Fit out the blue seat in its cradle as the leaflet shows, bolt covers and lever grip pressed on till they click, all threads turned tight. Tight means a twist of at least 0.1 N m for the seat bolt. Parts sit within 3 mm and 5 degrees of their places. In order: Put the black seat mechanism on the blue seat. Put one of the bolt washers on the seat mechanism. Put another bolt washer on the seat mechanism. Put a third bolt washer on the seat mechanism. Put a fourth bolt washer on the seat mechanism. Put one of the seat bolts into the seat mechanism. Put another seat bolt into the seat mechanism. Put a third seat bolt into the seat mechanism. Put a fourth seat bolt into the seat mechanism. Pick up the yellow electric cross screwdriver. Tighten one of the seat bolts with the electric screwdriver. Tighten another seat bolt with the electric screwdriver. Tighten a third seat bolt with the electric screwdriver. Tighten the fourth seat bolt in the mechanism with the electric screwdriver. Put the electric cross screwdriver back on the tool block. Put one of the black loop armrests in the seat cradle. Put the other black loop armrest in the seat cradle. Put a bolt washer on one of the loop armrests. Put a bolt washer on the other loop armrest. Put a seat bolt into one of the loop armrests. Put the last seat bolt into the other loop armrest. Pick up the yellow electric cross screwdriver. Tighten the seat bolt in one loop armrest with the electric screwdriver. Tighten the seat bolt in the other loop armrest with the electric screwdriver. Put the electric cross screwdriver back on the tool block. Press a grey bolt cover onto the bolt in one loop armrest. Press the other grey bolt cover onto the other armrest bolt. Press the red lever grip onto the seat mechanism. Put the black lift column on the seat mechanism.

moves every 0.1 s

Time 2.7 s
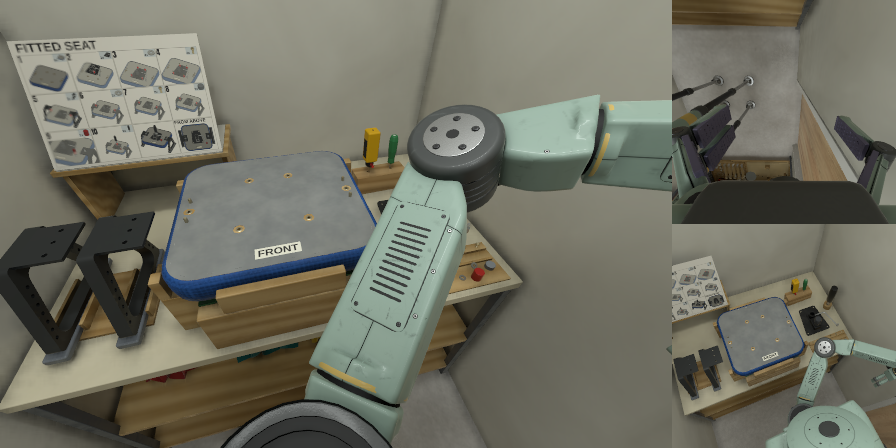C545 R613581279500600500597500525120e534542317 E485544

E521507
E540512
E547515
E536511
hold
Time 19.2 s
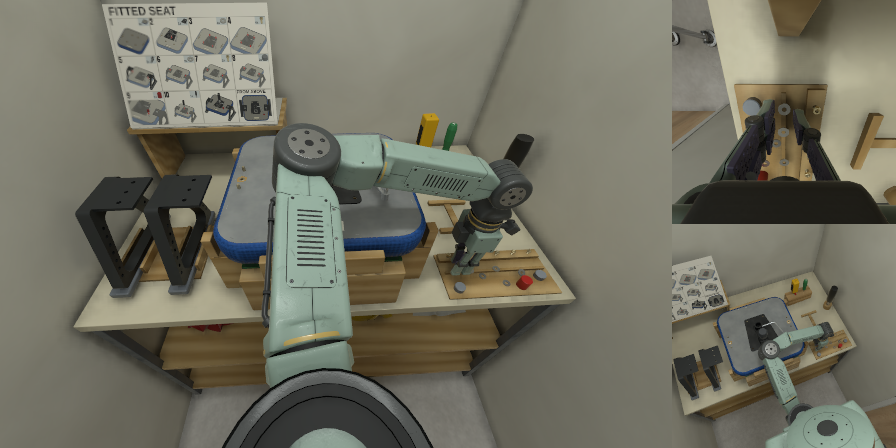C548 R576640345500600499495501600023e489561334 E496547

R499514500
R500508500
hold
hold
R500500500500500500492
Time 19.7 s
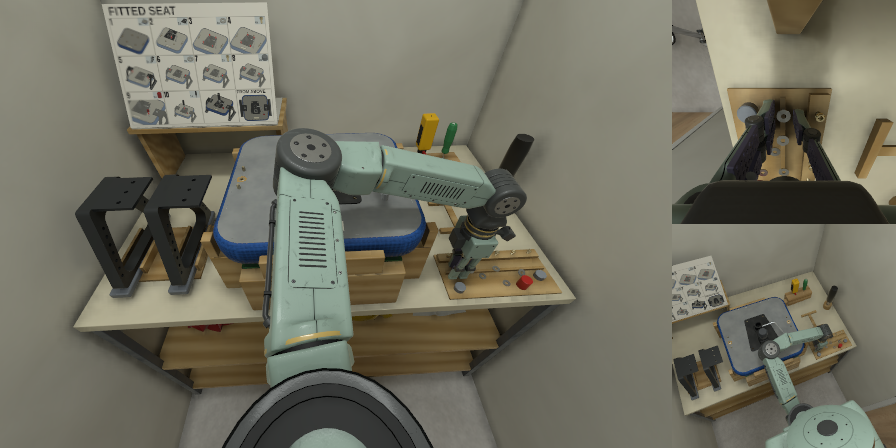C548 R576645345500600500495500600023e489563334 E496547

hold
hold
hold
R500500500500500500497
hold
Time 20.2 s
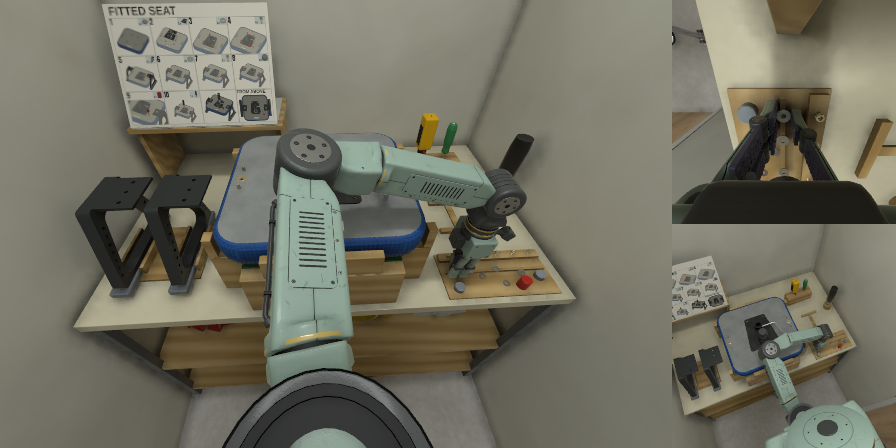C548 R576645345500600500495500600016e489563334 E496547

hold
R500494500
R500486499
R499475498500497500500
R498465496500494500500
R495456494500491500500
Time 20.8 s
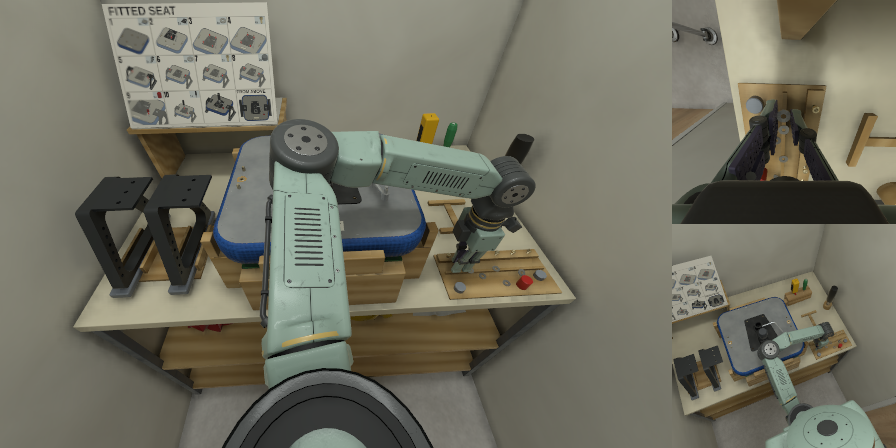C548 R576636344500600501491500600016e487558333 E496547

R492450493500489500500
R488447493499489500500e485479491
R484448493499489500500e483489493
R478449494499488501500e477495493
R472451495500488501500e475496492
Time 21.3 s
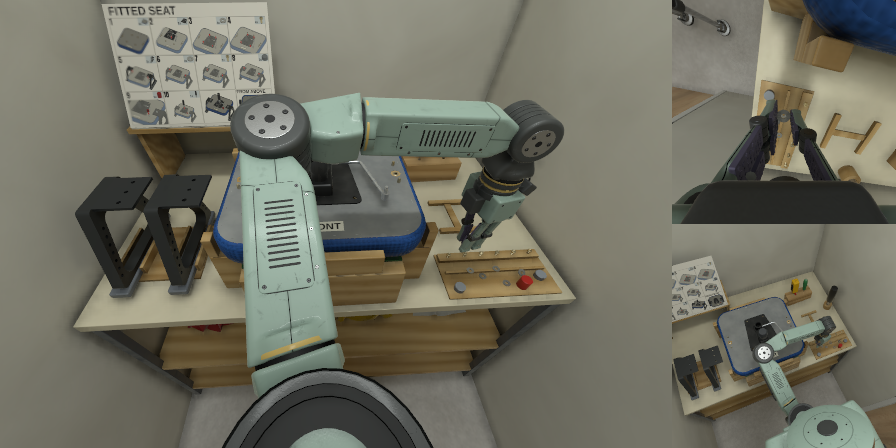C548 R569609341501600500471500596016e479548328 E496547

R467455496500488500500e471491488
R462458498500488500500
R457464499499488501500
R453468500499488501500
R451474501499489500500
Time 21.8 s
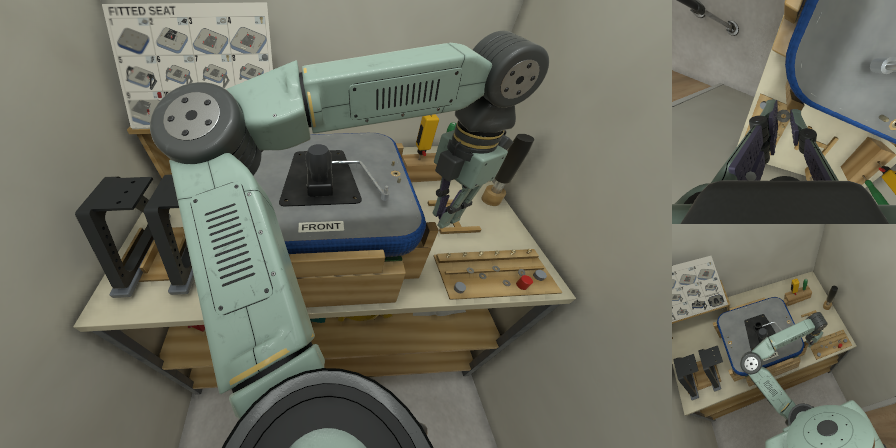C548 R549589339500600501452500588016e462542319 E496547

R448478502499489500500
R446484504499488501500
R446488505500488501500
R444491506500488501500
R444494507499489500500
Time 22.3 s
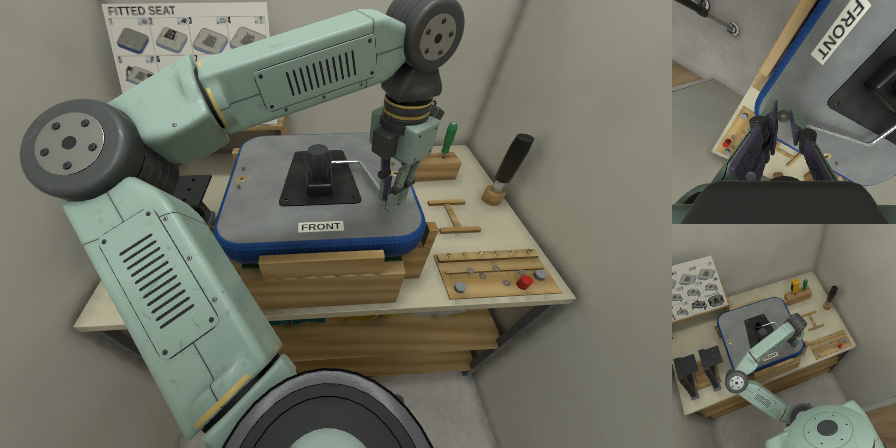C548 R522581341501600501435500576016e441541305 E496547

R445498509499489500500e470503469
R445501510500489501500e473502468
R444504510500488501500
R446507511500488501500
R446510514500488501500
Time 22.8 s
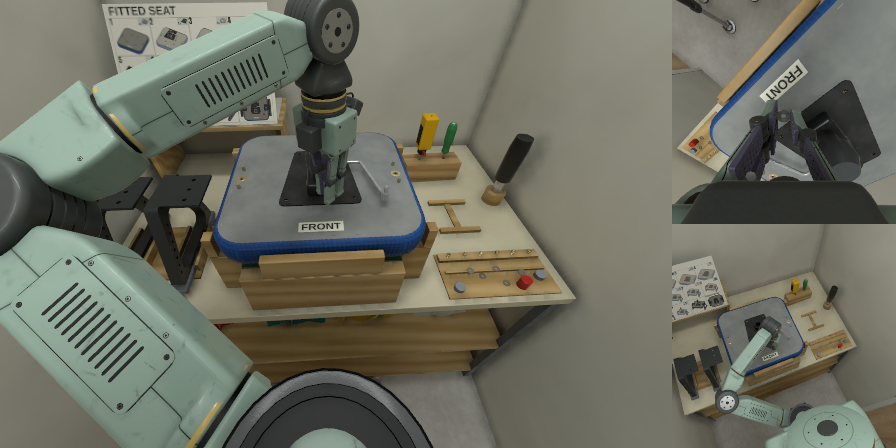C548 R496581346501600500422501563016e427544289 E496547

R449512516500489501500
R454515518500490500500
R462516520500491500500
R476514518500493501500
R489509514500495501500
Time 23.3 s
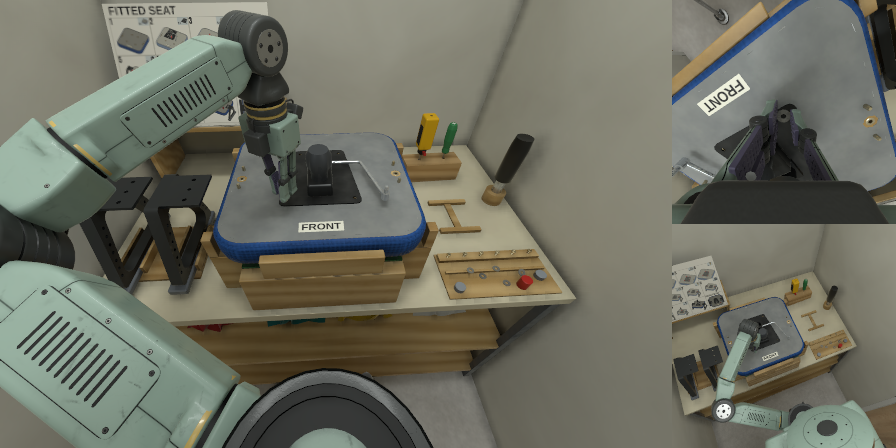C548 R473588354501600500412501548016e422550284 E496547

R498504507
hold
hold
hold
hold
R500500501
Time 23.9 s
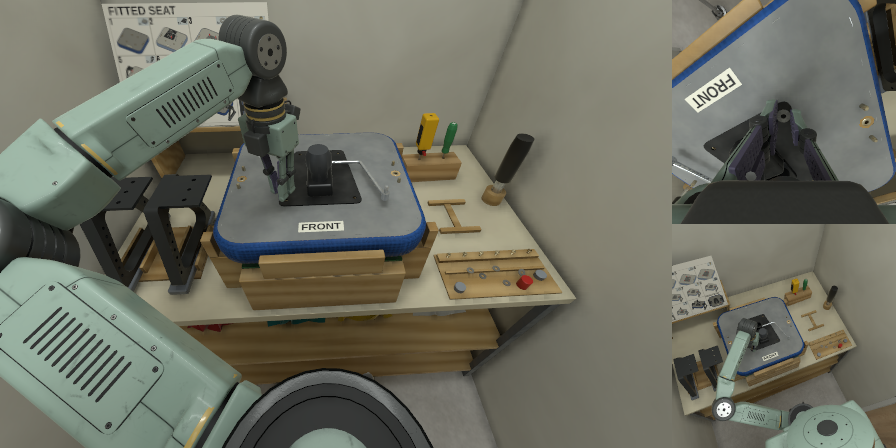C548 R472589357500600500411500545016e422550285 E496547

R501502501
R501505502
R502509503
R503513505501500500500
R503513505
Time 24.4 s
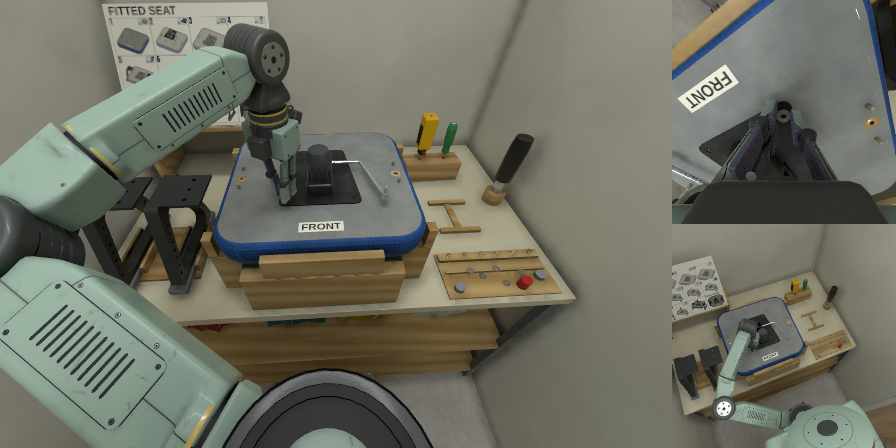C548 R472592358500600500411500545016e422551286 E496547

R501511503
R500507501
hold
R500500500500500500508
hold
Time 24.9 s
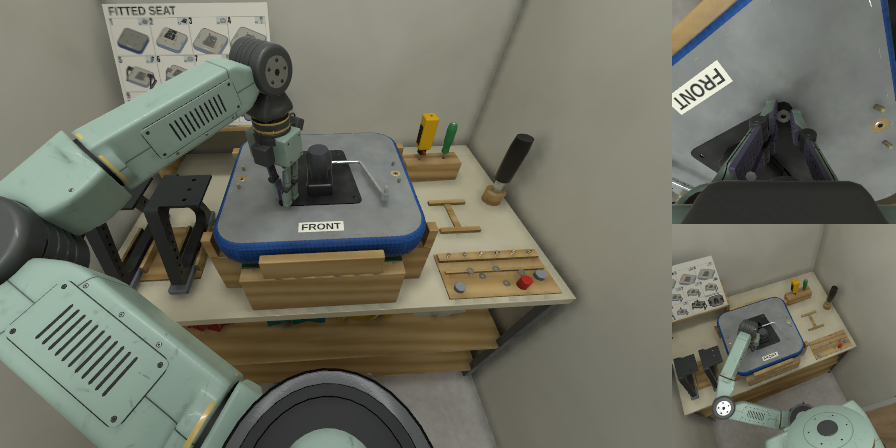C548 R473596359500600501411500545017e422553286 E496547

hold
hold
hold
hold
R500495500500500500516
R502488498500501500500
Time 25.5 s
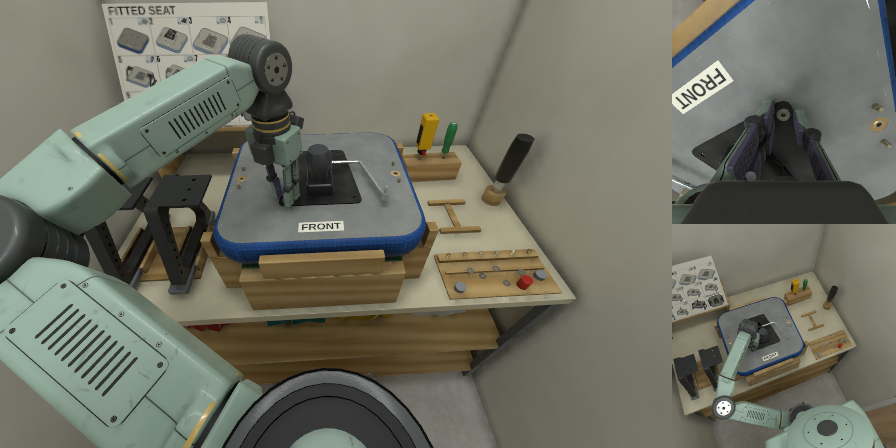C548 R473594359500600500411500545026e422553286 E496547

R508479491499504501500
R516474483497507503500
R530476479496509504500
R542480478495511504500
R550485480495512504500
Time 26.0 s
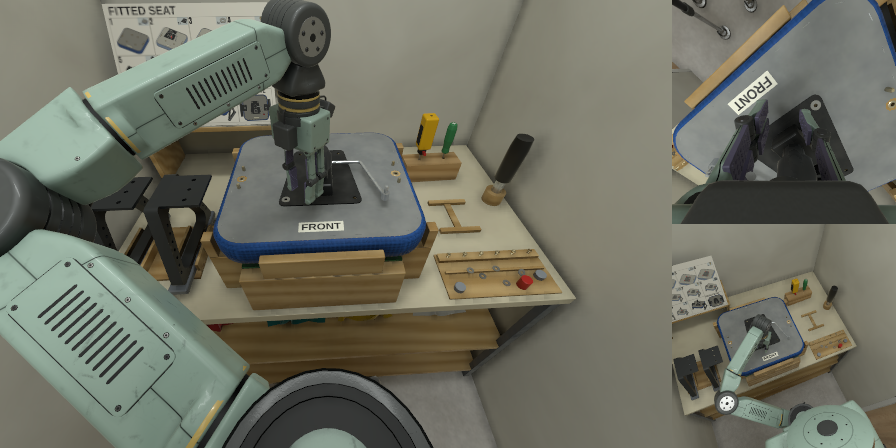C548 R487583350494600495419498558040e427545289 E496547

R551490483495511504500
R553495484494511504500
R554498485494511503500
R554500487494511503500
R554502488494511502500
